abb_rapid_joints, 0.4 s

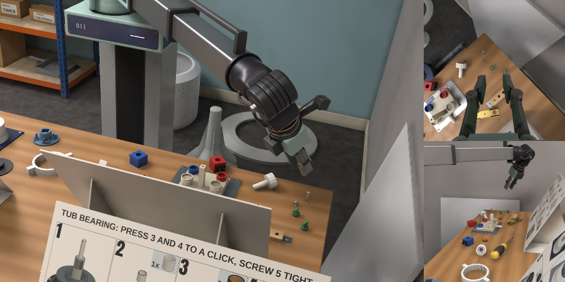R joints -43 90 250 275 32 -97 87, 668 739 185, -45 30 -84, 65 76 -7, 30. Torso joints 663. Base. Camera 1582 764 752, -83 -20 -51, -28 96 8
MoveAbsJ [-42.9,90.1,249.7,274.5,32.3,-97.3,86.7], vmax, fine, tool0;
g_MoveTo 30.2;
Set_torso [663.1];
Set_base [0.0,0.0,0.0];

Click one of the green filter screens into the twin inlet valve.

MoveAbsJ [-44.9,84.8,261.4,285.6,34.4,-92.5,77.8], vmax, fine, tool0;
Set_base [0.0,-0.2,0.0];
